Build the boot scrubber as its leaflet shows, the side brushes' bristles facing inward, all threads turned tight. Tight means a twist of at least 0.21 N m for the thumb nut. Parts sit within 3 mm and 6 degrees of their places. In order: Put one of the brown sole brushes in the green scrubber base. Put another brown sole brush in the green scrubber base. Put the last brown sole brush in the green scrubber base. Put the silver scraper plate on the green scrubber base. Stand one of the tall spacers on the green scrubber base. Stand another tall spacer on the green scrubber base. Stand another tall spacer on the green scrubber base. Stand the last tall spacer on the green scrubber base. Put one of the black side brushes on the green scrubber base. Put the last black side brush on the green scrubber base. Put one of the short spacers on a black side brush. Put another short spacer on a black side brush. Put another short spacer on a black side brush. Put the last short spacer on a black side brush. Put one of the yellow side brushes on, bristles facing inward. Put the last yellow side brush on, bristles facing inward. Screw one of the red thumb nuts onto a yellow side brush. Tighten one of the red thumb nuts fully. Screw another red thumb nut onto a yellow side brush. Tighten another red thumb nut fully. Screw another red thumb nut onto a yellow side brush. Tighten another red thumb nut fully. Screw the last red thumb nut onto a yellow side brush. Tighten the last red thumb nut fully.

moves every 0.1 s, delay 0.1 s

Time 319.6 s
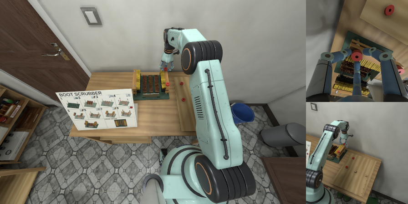C563 R528653400500600500497500400032t500477647i521512647m479512646e541562319 E500562

Rt500505500i495498500m504498500
Rt500500499i495498500m499500500
Rt500503498i496498498m503498498
Rt500507497i493496496m507495496
R500500500500504500500t500506498i496497497m505497498
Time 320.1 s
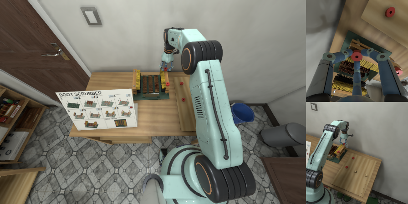C563 R528653400500600500499500400027t500478647i517510647m481511646e541562319 E500562

R500500500500524500500
R500500500500544500500
R500500500500553500500i495498498
R500500500500555500500i494497497m505495498
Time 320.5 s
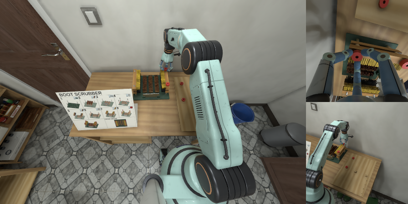C563 R528653400500600500464500407026t500480647i518510646m482512646e541562319 E500562

R500499500500556500500t500506498i493497497
R500500500500555500500i493496497m506495497
R500500500500555501500
R500500500500555501500
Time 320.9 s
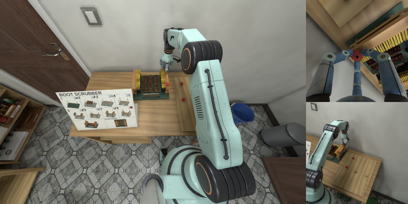C563 R528653400500600500406500465025t500480647i518510646m482511646e541562318 E500562

R500500500500555500500
R500500500500555500500
R500500500500555501500
R500500500500556501500
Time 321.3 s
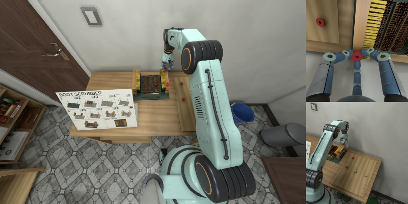C563 R528653400500600500411500546025t500480647i518510646m482511646e541562318 E500562

R500500501500555500500
R500500501500555500500
R501500500500555501500
R501500500500555501500i492497497m505495498
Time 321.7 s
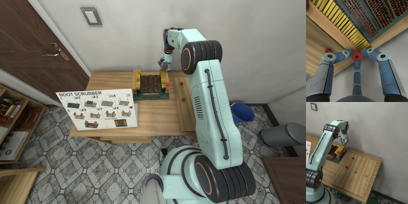C563 R527653400500600500475500597025t500480647i518510646m482511646e541562319 E500562

R501500500500555500500
R500500500500556500500
R501500500500556501500
R501500500500556501500
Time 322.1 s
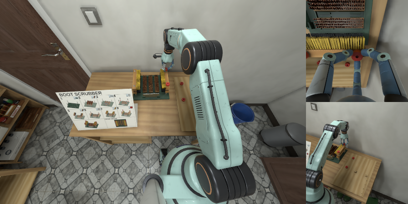C563 R527653400500600500556500583025t500480647i518510647m482511646e541562318 E500562

R501500500500555500500
R501500500500551500500
R501500500500532500500
hold
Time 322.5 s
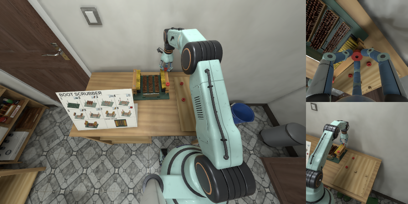C563 R528653400500600500599500516025t500479647i518510646m482511646e541562318 E500562

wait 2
Rt500503499i496499499m502498499
Rt500499500i499500500m501500500
R500500500500500500500t500498500i502501500m498501500
Rt500496500i504502500m496502500
Rt500495500i505503500m495503500
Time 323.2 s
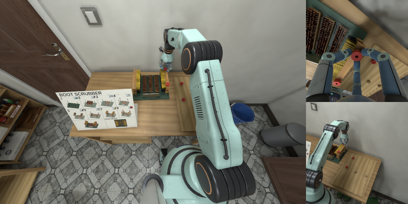C563 R528653400500600500600500506029t500477647i519510647m481511646e541562319 E500562

Ri504503500
Rm498501500
hold
R500500500500487500500t500500499
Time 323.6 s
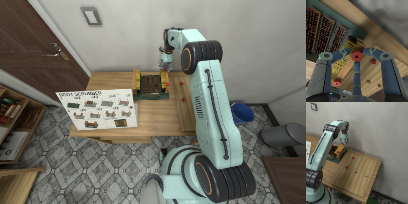C563 R528653400500600500600500506038t500473647i523513647m477513646e541562319 E500562

R500500500500465500500
R500500500500450499500
R500500500500446499500
R500500500500445500500
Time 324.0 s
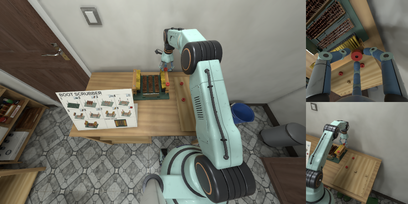C563 R528653400500600500581500558038t500473646i524513647m477513646e541562319 E500562

R500500500500445500500
R500500500500444500500
R500500500500445500500
R500500500500445499500
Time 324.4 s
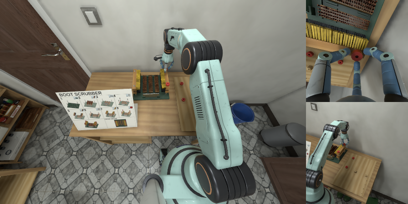C563 R527653400500600500511500599038t500473646i524513647m477513646e541562318 E500562

R500500500500445499500
R500500500500444500500
R500500500500445500500
R500500500500444499500
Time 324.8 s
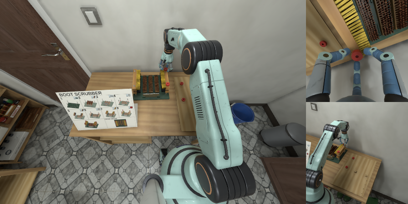C563 R528653400500600500433500575038t500473646i524513647m477513646e541562318 E500562

R500500500500445499500
R500500500500445499500
R500500500500445500500
R500500500500445500500
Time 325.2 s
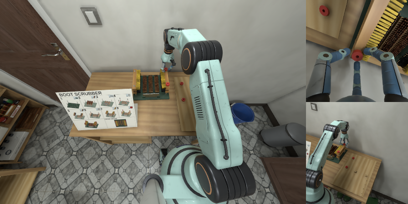C563 R528653400500600500400500499038t500473646i524513647m477513646e541562318 E500562

R500500500500445499500
R500500500500445499500
R500500500500445500500
R500500500500446500500
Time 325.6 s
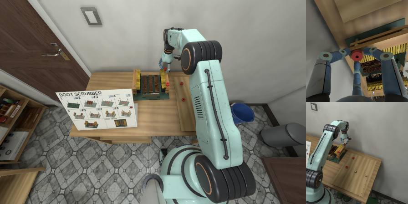C563 R528653400500600500434500425038t500473646i524513647m477513646e541563319 E500562

R500499500500445500500
R500500500500457500500t500504500i495497500m504498500
R500500500500480500500
Rt500504500i495497500m504498500
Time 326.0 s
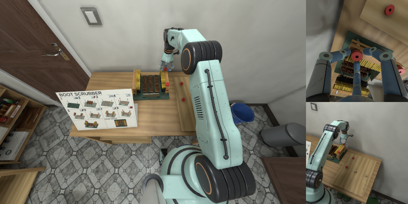C563 R528653400500600500497500400034t500475646i522512647m478512646e541563319 E500562

Rt500504500i495497500m504498500
R500500500501500500500t500504500i495497499m504498500
Rt500504500i499500499m500501500
R500500500500500500500t500502499i495497498m504498498
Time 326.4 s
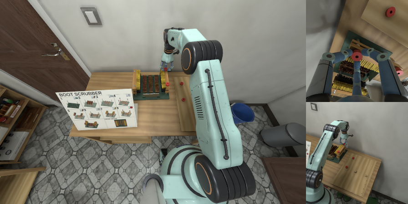C563 R528653400500600500498500400027t500479647i518510647m481511647e541562318 E500562

Rt500504498i491495496m508495496
R500501500500513500500
R500500500500535500500
R500500500500550500500
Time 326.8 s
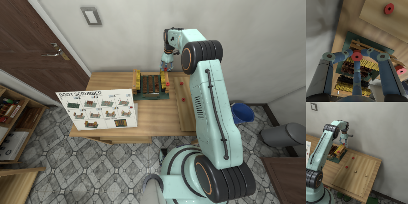C563 R528653400500600500483500401026t500479646i518510647m482511646e541562319 E500562

R500500500500555500500
R500500500500555501500i492497496m506495497
R500500500500556501500
R500500500500555500500
